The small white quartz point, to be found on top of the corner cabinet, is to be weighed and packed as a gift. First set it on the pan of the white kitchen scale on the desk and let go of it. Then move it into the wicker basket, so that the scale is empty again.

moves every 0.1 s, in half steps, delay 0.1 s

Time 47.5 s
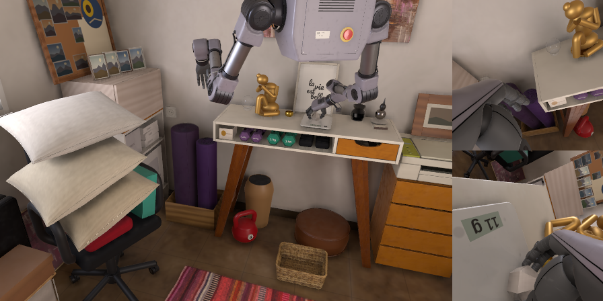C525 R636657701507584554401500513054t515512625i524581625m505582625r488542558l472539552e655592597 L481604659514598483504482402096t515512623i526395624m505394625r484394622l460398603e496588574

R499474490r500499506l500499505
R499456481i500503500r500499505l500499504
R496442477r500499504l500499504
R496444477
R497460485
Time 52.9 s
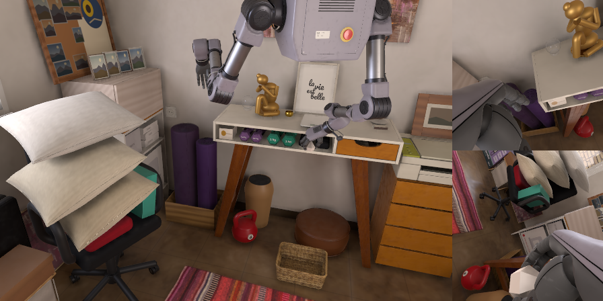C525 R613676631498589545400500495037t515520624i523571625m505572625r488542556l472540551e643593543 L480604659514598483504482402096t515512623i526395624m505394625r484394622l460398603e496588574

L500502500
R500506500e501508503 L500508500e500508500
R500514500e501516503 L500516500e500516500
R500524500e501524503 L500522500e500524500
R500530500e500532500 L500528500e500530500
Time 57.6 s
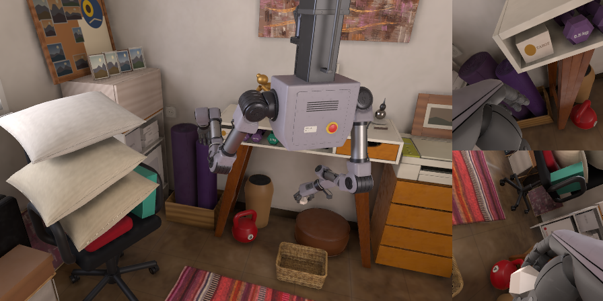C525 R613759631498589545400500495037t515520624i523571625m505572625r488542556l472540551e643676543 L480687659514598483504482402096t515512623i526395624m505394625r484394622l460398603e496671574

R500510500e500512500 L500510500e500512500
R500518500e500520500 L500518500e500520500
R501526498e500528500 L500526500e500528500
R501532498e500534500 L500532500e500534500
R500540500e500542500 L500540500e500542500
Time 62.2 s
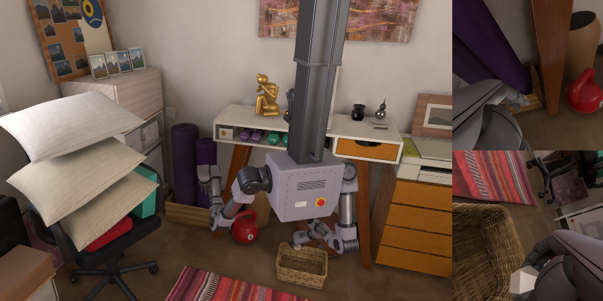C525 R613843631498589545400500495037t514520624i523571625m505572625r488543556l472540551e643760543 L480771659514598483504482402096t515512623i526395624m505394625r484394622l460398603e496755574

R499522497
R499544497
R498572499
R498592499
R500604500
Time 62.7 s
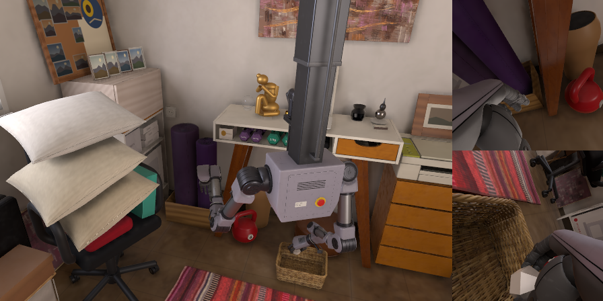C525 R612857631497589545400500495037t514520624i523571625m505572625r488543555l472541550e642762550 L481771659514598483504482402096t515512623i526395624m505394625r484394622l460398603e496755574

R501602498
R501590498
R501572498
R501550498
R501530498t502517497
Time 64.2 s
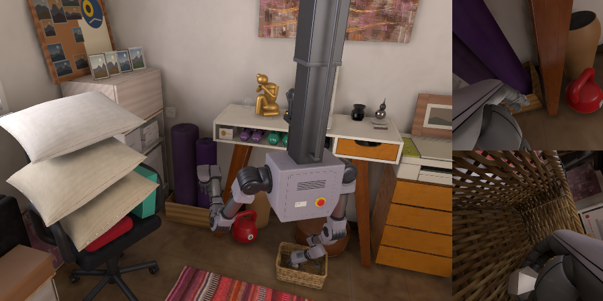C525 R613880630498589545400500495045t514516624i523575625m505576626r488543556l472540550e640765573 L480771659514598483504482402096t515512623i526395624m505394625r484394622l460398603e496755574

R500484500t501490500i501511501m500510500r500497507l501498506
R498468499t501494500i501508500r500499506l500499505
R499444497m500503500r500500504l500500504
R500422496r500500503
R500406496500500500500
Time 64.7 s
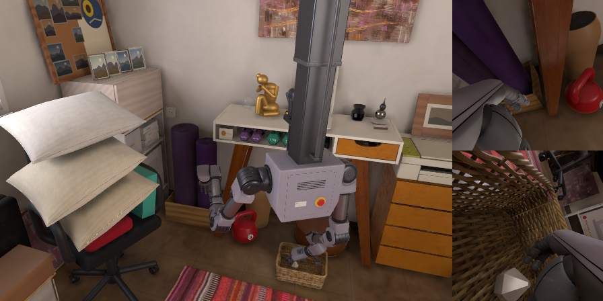C525 R613869630497589545400500494067t515506624i524587625m505587625r489540565l473538559e642764559 L480771659514598483504482402096t515512623i526395624m505394625r484394622l460398603e496755574

R500402496l500500501
R500400496500500500500
R501398494
R500404491
R500418491
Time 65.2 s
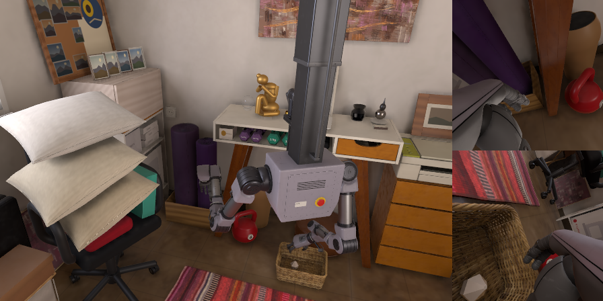C525 R613843628498589545400500495067t515506624i524587625m505587625r489540566l473538559e643759541 L480771659514598483504482402096t515512623i526395624m505394625r484394622l460398603e496755574

R499436493
R498456495
R499480497
R500494500
hold
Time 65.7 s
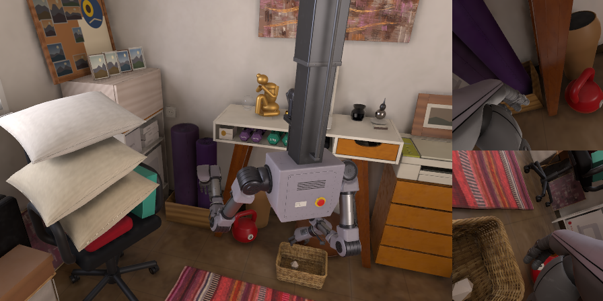C525 R613833627498589545400500494067t515506624i524587625m505587625r489540566l473538559e643757536 L480771659514598483504482402096t515512623i526395624m505394625r484394622l460398603e496755574

hold
hold
hold
hold
hold
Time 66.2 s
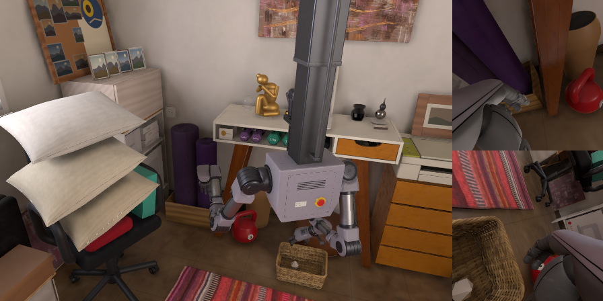C525 R613833627497589545400500494067t515506624i524587625m505587625r489540566l473538559e643757536 L480771659514598483504482402096t515512623i526395624m505394625r484394622l460398603e496755574

hold
hold
hold
hold
hold
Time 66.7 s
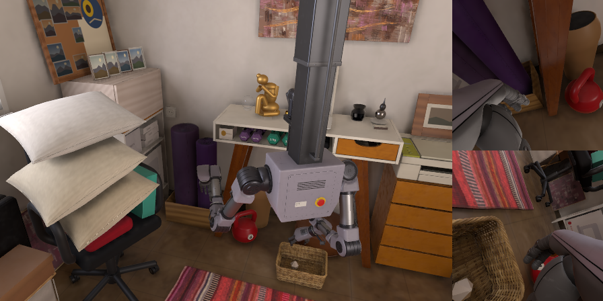C525 R613833627497589545400500494067t515506624i524587625m505587625r489540566l473538559e643757536 L480771659514598483504482402096t515512623i526395624m505394625r484394622l460398603e496755574

done
